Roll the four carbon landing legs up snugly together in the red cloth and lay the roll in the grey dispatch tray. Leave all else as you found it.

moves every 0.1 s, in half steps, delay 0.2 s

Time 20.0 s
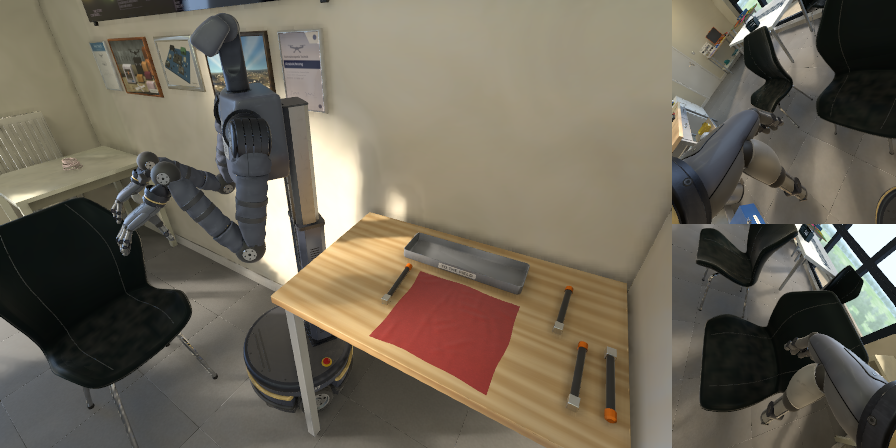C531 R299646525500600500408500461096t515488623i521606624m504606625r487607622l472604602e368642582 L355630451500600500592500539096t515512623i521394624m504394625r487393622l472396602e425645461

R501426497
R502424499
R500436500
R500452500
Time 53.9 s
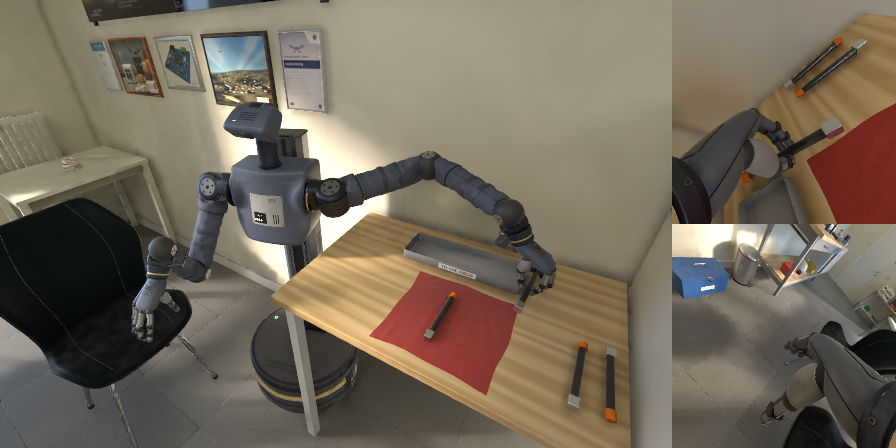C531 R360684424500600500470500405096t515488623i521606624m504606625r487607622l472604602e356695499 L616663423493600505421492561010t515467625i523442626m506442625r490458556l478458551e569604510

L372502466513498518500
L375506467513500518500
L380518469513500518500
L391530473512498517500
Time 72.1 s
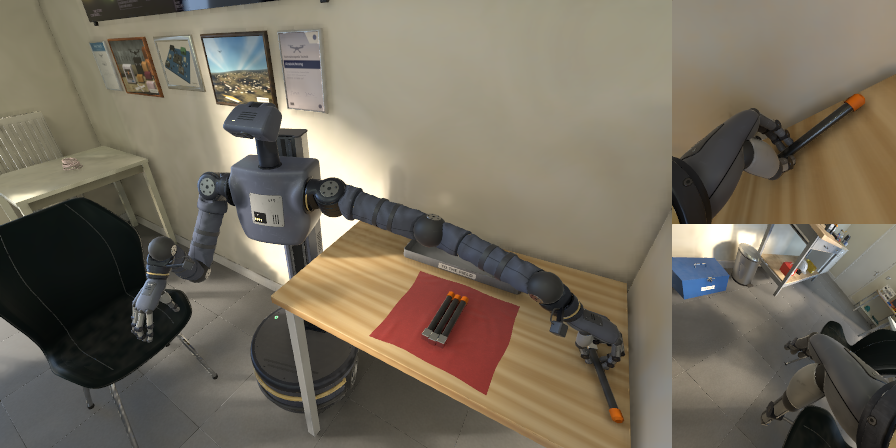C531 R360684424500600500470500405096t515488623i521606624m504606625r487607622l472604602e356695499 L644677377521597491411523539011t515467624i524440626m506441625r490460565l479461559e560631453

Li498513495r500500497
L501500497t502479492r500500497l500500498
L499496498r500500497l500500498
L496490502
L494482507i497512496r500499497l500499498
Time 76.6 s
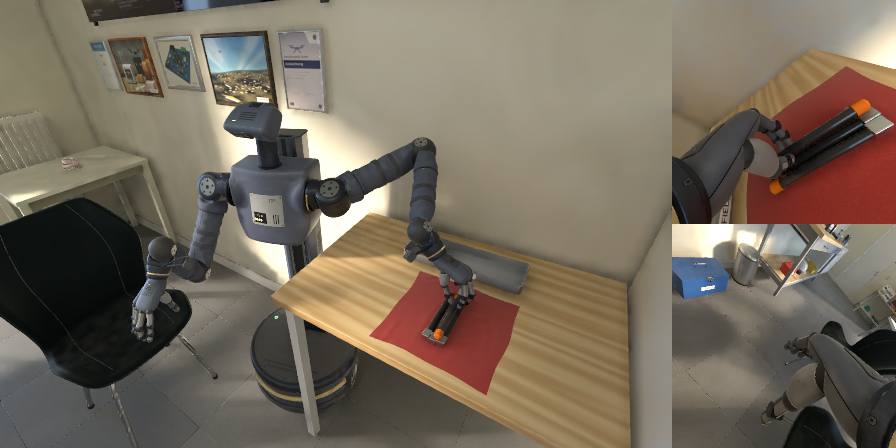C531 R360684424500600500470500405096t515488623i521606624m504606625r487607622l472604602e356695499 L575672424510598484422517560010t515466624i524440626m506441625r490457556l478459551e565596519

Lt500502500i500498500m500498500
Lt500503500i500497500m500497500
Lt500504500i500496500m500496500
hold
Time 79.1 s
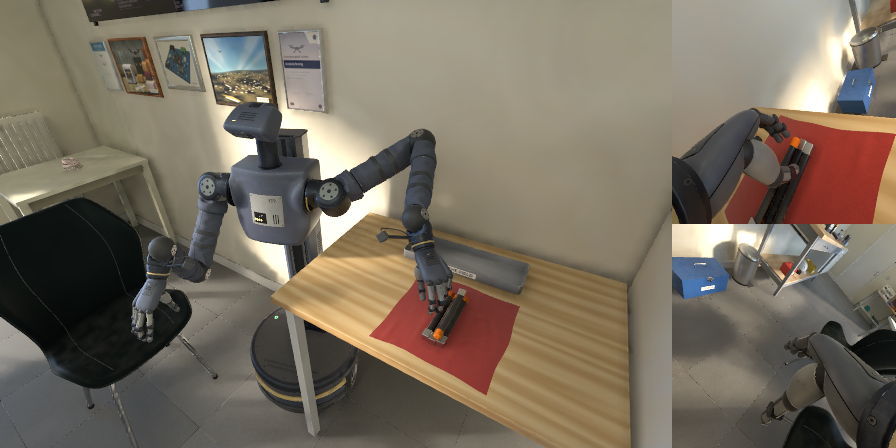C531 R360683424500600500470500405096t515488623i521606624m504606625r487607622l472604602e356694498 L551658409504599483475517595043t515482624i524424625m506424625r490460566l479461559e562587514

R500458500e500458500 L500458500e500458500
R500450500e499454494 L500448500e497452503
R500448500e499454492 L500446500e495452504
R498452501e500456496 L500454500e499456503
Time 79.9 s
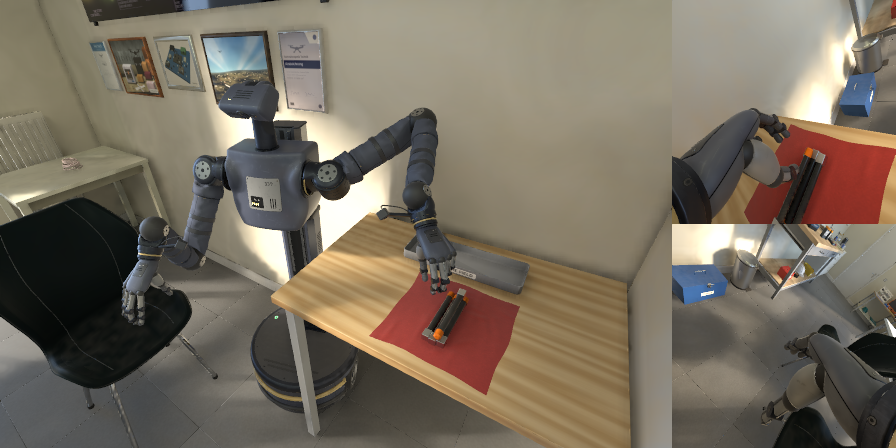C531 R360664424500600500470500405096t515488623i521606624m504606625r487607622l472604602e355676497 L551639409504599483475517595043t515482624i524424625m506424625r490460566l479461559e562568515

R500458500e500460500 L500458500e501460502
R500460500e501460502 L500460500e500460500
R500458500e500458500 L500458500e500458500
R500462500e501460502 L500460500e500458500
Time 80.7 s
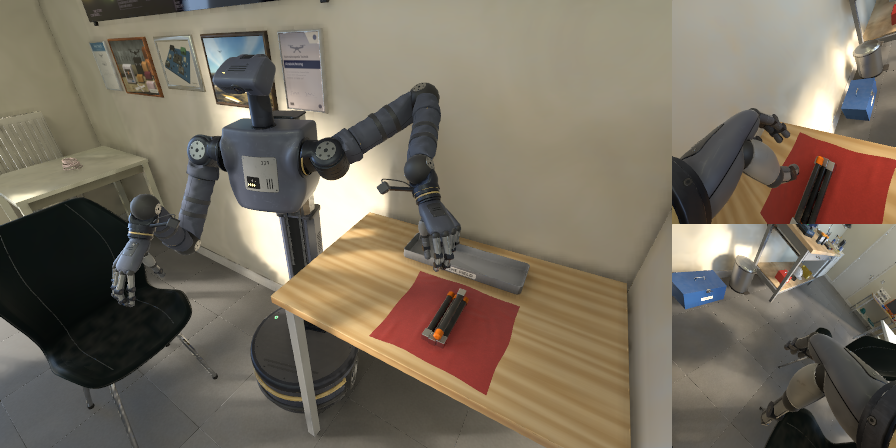C531 R360646424500600500470500405096t515488623i521606624m504606625r487607622l472604602e355658497 L551621409504599483475517595043t515482624i524424625m506424625r490460566l479461559e562550515

R500462500e499460503 L500460500e500460500
R500460500e498460501 L500460500e500460500
R500460500e500460500 L500460500e500460500
R500460500e500460500 L500460500e500460500
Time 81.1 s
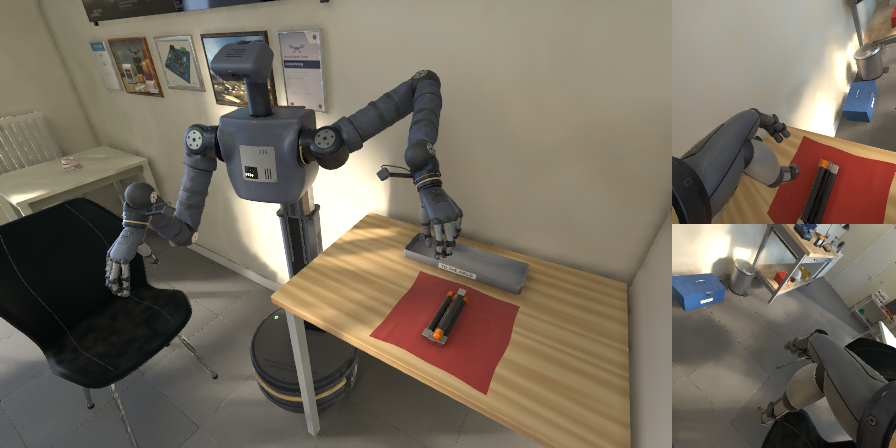C531 R360638424500600500470500405096t515488623i521606624m504606625r487607622l472604602e355649497 L551613409504599483475517595043t515482624i524424625m506424625r490460566l479461559e562542515

R500462500e501462502 L500462500e500460500
R501468502e501464508 L501468502e502464499
R500478500e502470510 L500478500e504474498
R500488500e501484506 L500488500e504488498
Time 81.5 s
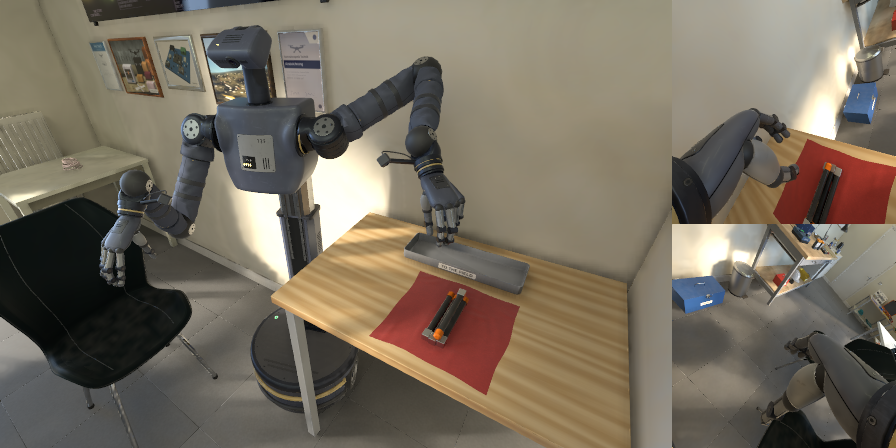C531 R360629424500600500470500405096t515488623i521606624m504606625r487607622l472604602e355641498 L551604409504599483475517595043t515482624i524424625m506424625r490460566l479461559e562533515

L500496500e500496500
hold
hold
hold
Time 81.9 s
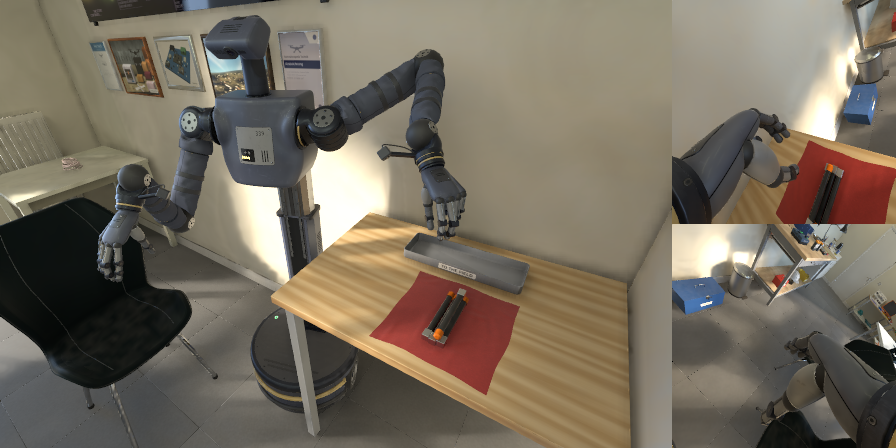C531 R360628424500600500470500405096t515488623i521606624m504606625r487607622l472604602e356639499 L551602409504599483475517595043t515482624i524424625m506424625r490460566l479461559e562532514

hold
hold
R500500500i501500500r500489501l500498501
Ri502500500m501500500r500458494l502476507
Ri502500500m502500500r502437467l506446496
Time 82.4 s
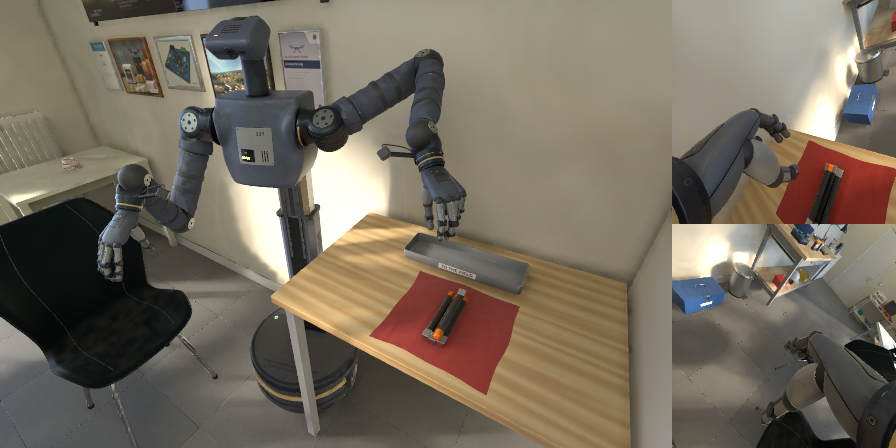C531 R360627424500600500470500405096t515488623i521606624m504606625r488604622l472604603e356639499 L551602409504599483475517595043t515482624i524424625m506424625r490460566l479461559e562532514

Rm502500500r503450448l507439468
Rl505462455
Rl501489465
Rl500500486
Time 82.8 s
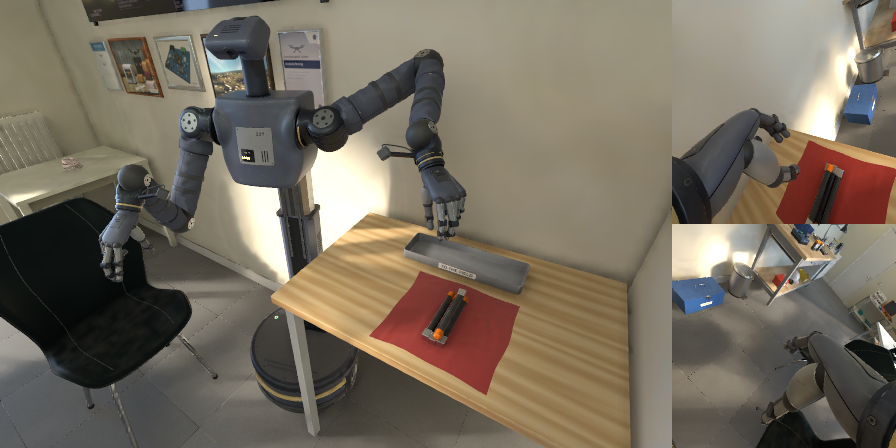C531 R360627424500600500470500405096t515488623i523606624m506606625r490540575l479538577e356639499 L551602409504599483475517595043t515482624i524424625m506424625r490460566l479461559e562532514

Rt500501500i501498501m500499500r500500495l500501494
R505506496500490500500t500509501i500488501m500491500 L488506499500506500500
R509518487500476500500t500511501i500486501m500488500 L472516495500514500500
R515528480499464498500t500514501i500489500m500488500 L446530492501526497500
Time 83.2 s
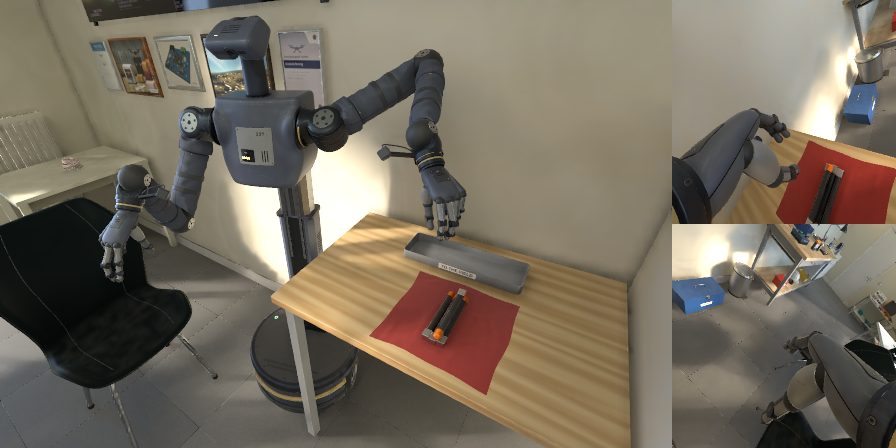C531 R361628423500600500473500404096t515490624i524601626m506604625r490540567l478539561e355639499 L550603409504599483477517596043t515482624i524424625m506424625r490460566l479461559e563532514

R520534476497458499500t500512500i500490499m500488500 L419546486503536497500
R521538473497454499500t500512500i500489500m500488500 L403556485504544498500
R520540471499452498500t500513500i500488500m500488500 L396560483504550498500
R520538471499452498500t500511500i500495500m500489500 L393562483504550498500
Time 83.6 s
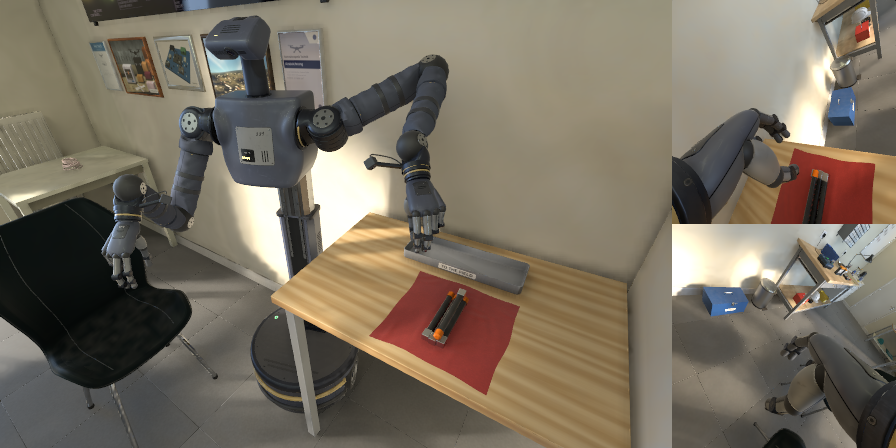C531 R364635419501600499503499400064t515507624i523585625m506587625r490540566l478539560e353639502 L535612407501599484502516599043t515482624i524424625m506424625r490460566l479461559e566537505

R521536473497452499500t500504500i500495500m500495500 L392562481504550498500
R521538473497452499500t500502500m500496500 L393562483502550499500
R521538473497452499500t500503500i500497500l500500499 L393560483502550499500
R521538473497452499500t501516497i500492499m500491498r500500498l501501498 L393560483503550497500
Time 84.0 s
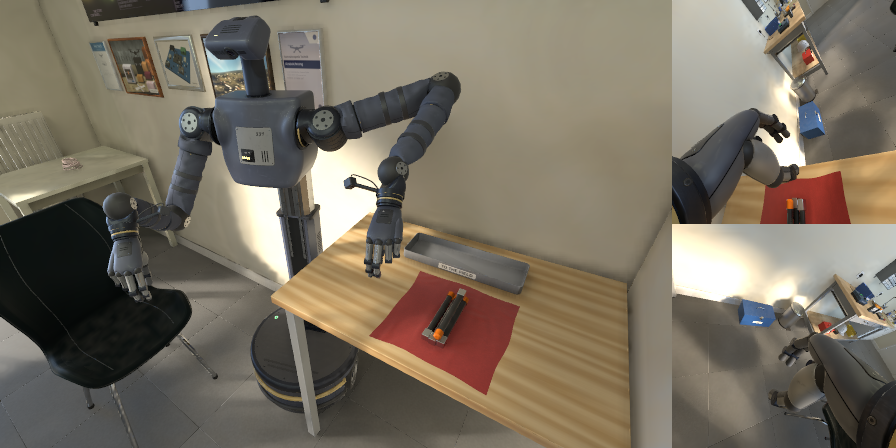C531 R369643412502600499538499408047t515516624i523577625m506578625r490540566l478539560e351637501 L511625403498599487538513591043t515482624i524424625m506424625r490460566l479461559e570547487

R521536473497452499500t500505499i500497499m500497499r500501499l501500500 L393562483503550497500
R521538473499452498500t500497500i500501500m500501500r500501500 L395562482504550498500
R521538473499452498500r500500501l500500501 L395560482502550499500
R521538473497452499500 L393560483502550499500e450608419
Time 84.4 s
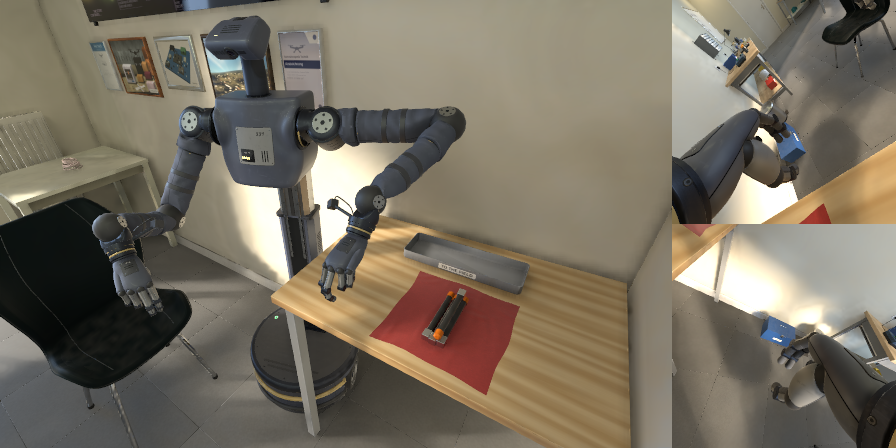C531 R374652407503600499568497427035t515523623i523573625m506573624r490540565l479539559e349634495 L488639399496600491570509571043t515482624i524424625m506424625r490460566l479461559e567568467

R521536473497452499500 L391560483501550497500
R521536473497452499500 L391560482501552497500
R521536473498452501500e509466448 L391562483503552497500
R520534476498456501500e507462448 L393558483503550497500
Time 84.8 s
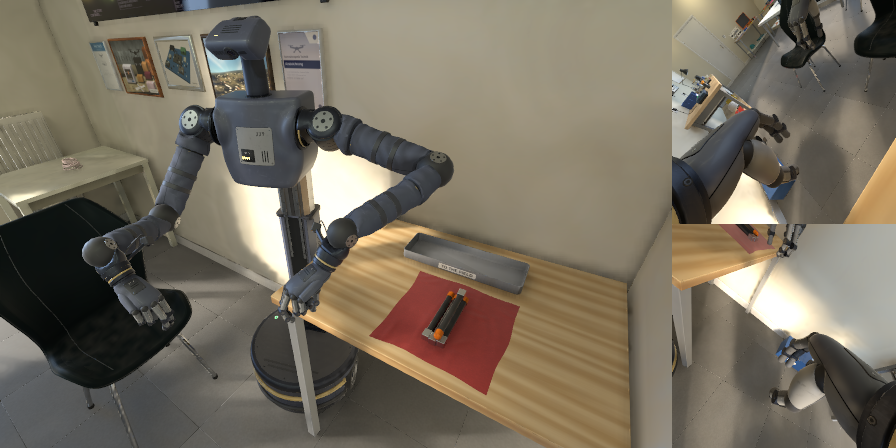C531 R378660401504600499590496456042t515518624i523575625m506575625r490540566l479539560e351629485 L465652395494600495591507541043t515482624i524424625m506424625r490460566l479461560e554591450

R517530479499462498500 L398556483502546499500
R511522486499474498500 L415546488502538499500
R504508494498488501500 L439534492500528500500
R500500500 L467518495498516501500
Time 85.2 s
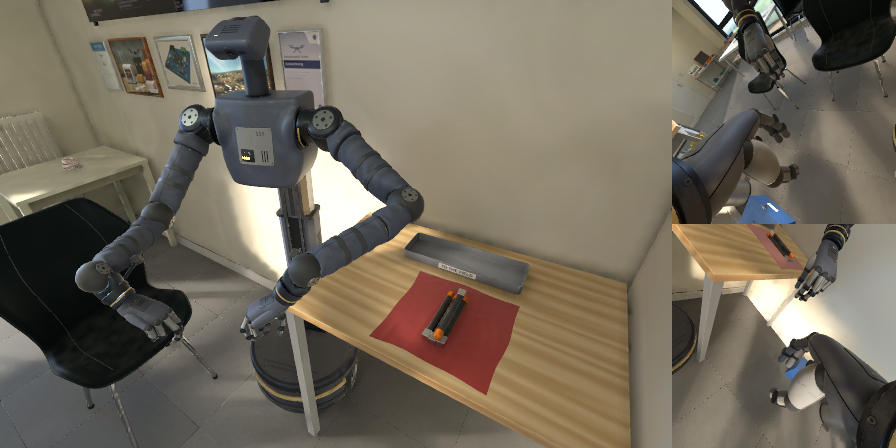C531 R382667396505600500598495483042t515518624i523575625m506575625r490540566l479539560e353622475 L444664392495600500600505508043t515482624i524424625m506424625r490460566l479461560e534604437

hold
L500500500499502498500
hold
L500500500500500500500
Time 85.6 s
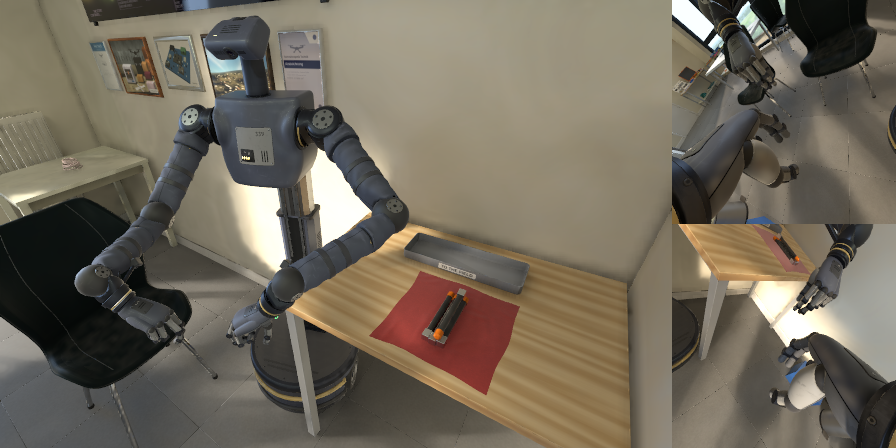C531 R382666396504600499599496484042t515518624i523575625m506575625r490540566l479539560e354622475 L440667391495600500600505500043t515482624i524424625m506424625r490460566l479461560e528607435

hold
hold
hold
R501498502
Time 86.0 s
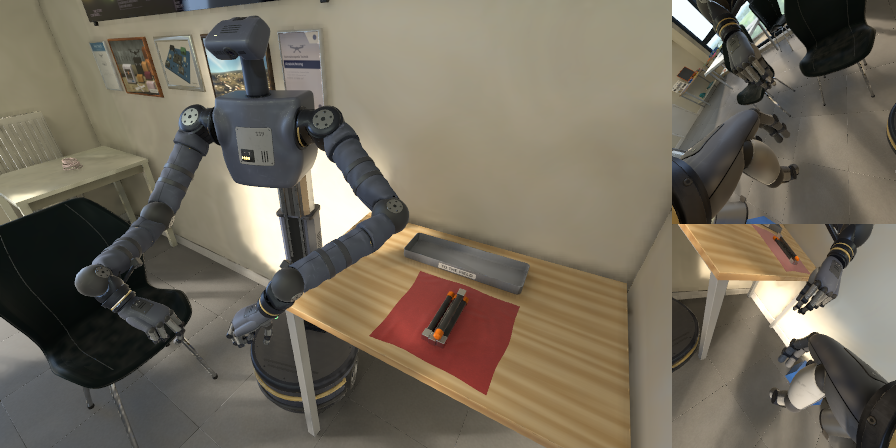C531 R382667396504600499599496484042t515518624i523575625m506575625r490540566l479539560e354622475 L439667391495600500600505500043t515482624i524424625m506424625r490460566l479461560e528607435

hold
hold
hold
Le496512506
Le490534518
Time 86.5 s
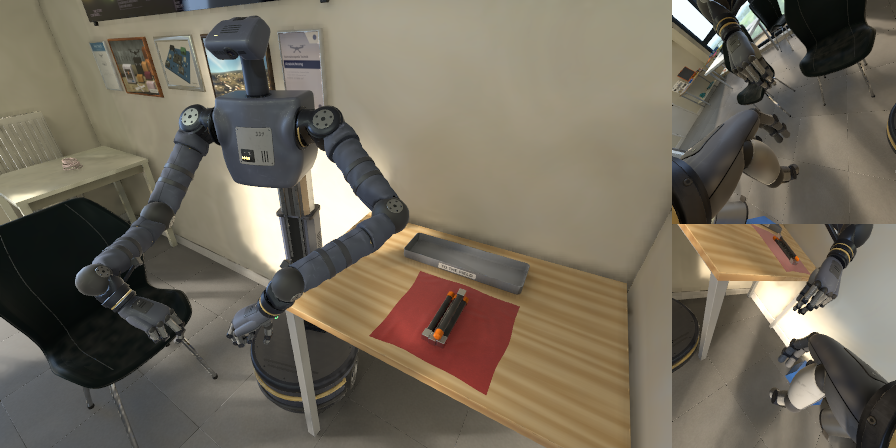C531 R382666396504600499599496484042t515518624i523575625m506575625r490540566l479539560e353622475 L440667391495600500600505500043t515482624i524424625m506424625r490460566l479461560e528607435

L498500501e486548526
Le480552529
Le476552530
L500500500e470552531
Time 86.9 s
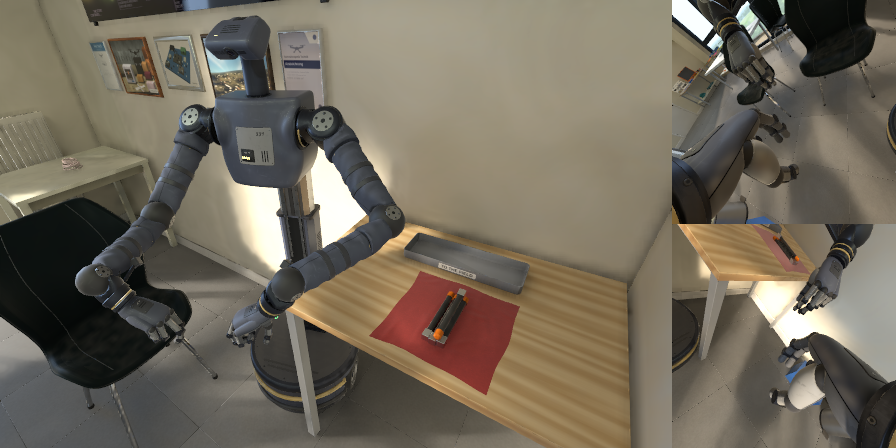C531 R382666396504600499599496484042t515518624i523575625m506575625r490540566l479539560e353622475 L439666391495600500600505500043t515482624i524424625m506424625r490460566l479461560e525615439

Le464552532
Le459550532
Le455548531
Le449544532
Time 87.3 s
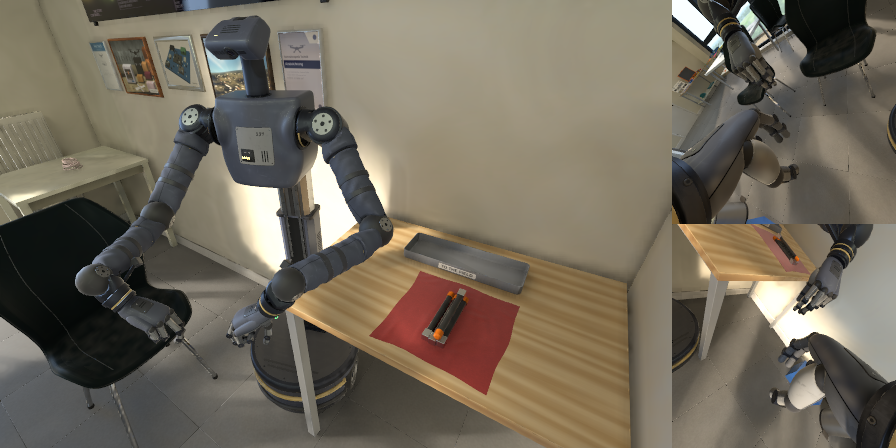C531 R382666396504600499599496484042t515518624i523575625m506575625r490540566l479539560e353622475 L439666391495600500600505501043t515482624i524424625m506424625r490460566l479461560e518626446

Le444540532
L500500500e439536530
Le436534529
Le433528526
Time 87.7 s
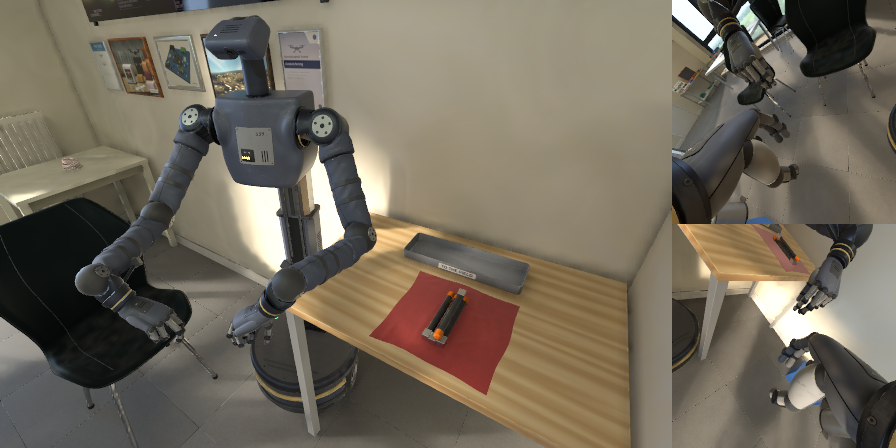C531 R382666396504600499599496484042t515518624i523575625m506575625r490540566l479539560e353622475 L440667391495600500600505501043t515482624i524424625m506424625r490460566l479461560e506635453

Le453516517
hold
hold
R500500500
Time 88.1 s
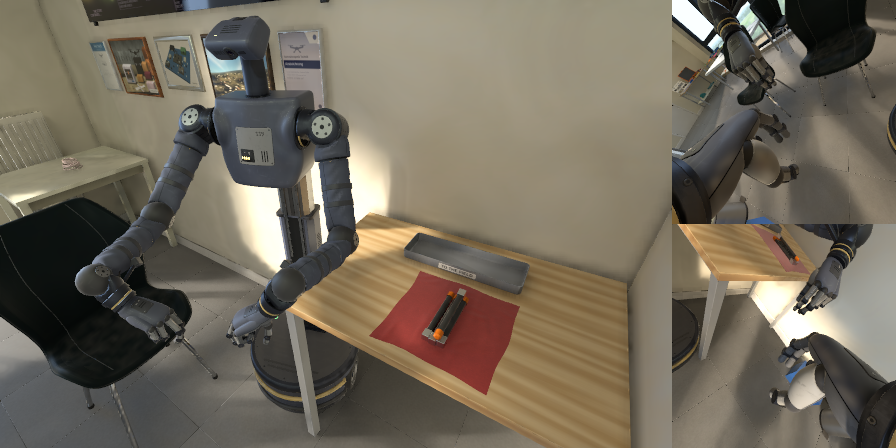C531 R382666396504600499599496484042t515518624i523575625m506575625r490540566l479539560e353622475 L439667391495600500600505500043t515482624i524424625m506424625r490460566l479461560e497639457

hold
hold
Le491502504
Le481504506
